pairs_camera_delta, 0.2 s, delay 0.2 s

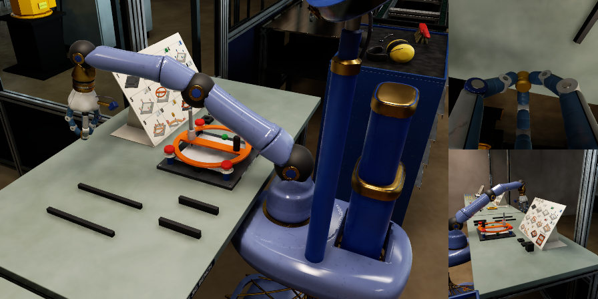R -425 -52 1265, -17 82 55, -63 33 -70, 18, tips 0 -17 146, 15 8 147, -14 8 146. Base. Camera 747, 0 -85 -53

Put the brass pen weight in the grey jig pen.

position x=+76 y=-45 z=-8 rotation rx=-0.4 ry=+1.0 rz=-0.6 grip=-15 thumb thumb_x=+0 thumb_y=+10 thumb_z=-5 index index_x=-14 index_y=-9 index_z=-8 middle middle_x=+12 middle_y=-6 middle_z=-7 | base forward=+0 left=+0 turn_left=+0.0
